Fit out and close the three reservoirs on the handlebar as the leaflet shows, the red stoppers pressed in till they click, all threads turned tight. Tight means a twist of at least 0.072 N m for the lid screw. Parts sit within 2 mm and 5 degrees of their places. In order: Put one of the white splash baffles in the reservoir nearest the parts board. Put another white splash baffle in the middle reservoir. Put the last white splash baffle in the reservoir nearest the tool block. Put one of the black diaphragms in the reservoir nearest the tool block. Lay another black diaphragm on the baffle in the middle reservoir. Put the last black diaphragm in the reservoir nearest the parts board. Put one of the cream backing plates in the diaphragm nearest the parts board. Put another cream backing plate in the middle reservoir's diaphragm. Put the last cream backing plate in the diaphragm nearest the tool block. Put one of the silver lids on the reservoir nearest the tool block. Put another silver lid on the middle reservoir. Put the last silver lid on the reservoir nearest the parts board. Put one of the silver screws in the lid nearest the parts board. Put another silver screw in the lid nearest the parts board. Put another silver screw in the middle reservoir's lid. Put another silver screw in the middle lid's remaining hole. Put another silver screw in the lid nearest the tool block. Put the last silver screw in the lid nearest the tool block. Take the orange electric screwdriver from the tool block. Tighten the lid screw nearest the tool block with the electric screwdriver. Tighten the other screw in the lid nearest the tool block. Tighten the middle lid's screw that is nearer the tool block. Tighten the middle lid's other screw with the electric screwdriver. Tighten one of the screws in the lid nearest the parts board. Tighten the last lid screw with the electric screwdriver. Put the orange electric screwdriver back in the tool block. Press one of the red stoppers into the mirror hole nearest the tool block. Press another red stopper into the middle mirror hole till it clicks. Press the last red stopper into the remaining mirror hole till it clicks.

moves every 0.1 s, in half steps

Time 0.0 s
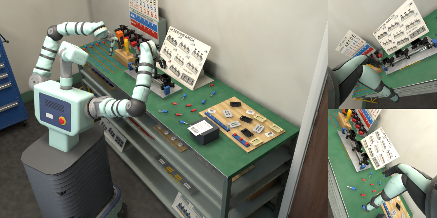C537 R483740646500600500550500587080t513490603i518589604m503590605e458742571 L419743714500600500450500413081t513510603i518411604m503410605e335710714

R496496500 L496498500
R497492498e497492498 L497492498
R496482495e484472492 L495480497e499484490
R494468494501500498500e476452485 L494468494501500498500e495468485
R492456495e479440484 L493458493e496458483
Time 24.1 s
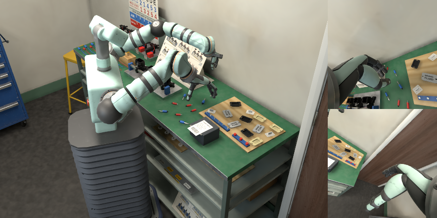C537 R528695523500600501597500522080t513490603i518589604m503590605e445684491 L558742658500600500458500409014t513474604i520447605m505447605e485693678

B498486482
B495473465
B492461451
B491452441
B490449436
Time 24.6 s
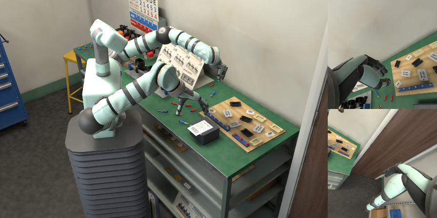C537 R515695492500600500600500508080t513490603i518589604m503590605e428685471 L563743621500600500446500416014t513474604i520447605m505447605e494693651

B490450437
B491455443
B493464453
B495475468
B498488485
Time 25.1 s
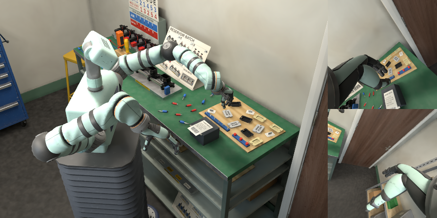C537 R489695451500600501599500489080t513490603i518589604m503590605e401684450 L562742569501600501431501428014t513474604i520447605m505447605e501693614

B506497490
B518499479
B531496463
B542494449
B550492439
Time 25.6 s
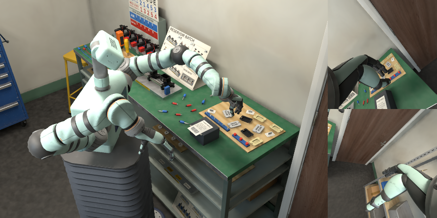C537 R487694442501600500597499478080t513490603i518589604m503590605e400685447 L572742551501600499423500436014t513474604i520447605m505447605e517694599

B554491434
B554491434
B550492440
B542493449
B531495462
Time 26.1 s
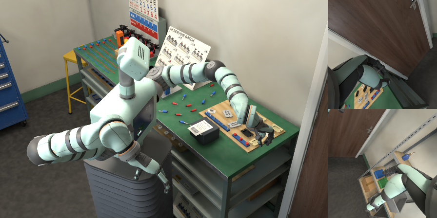C537 R484696418500600501590500457080t513490603i518589604m503590605e398684445 L591743506500600500411500454014t513474604i520447605m505447605e547693565

B517498479
hold
hold
hold
hold
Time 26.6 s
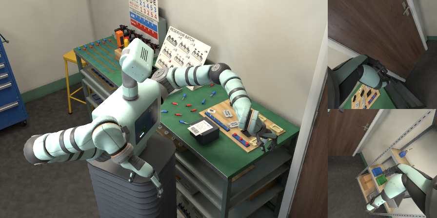C537 R480694414501600500588499452080t513490603i518589604m503590605e397684445 L591742496501600500409500459014t513474604i520447605m505447605e551693560

hold
hold
hold
hold
hold
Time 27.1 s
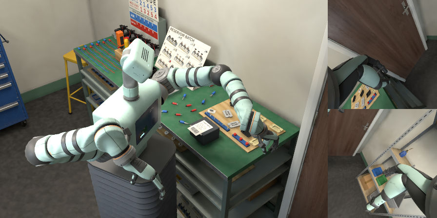C537 R481695413500600501588500452080t513490603i518589604m503590605e398684444 L592743495500600500409500459014t513474604i520447605m505447605e551693559

hold
E506499
E526498
E557495
E590493
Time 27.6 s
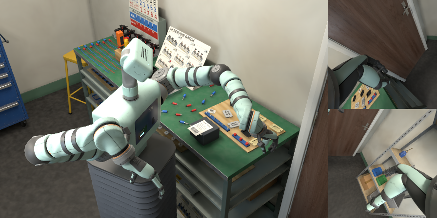C537 R481695413500600500588500452080t513490603i518589604m503590605e398684444 L592743495500600500409500459014t513474604i520447605m505447605e551694559

E617490
E633489
E636489
E625490
E601492
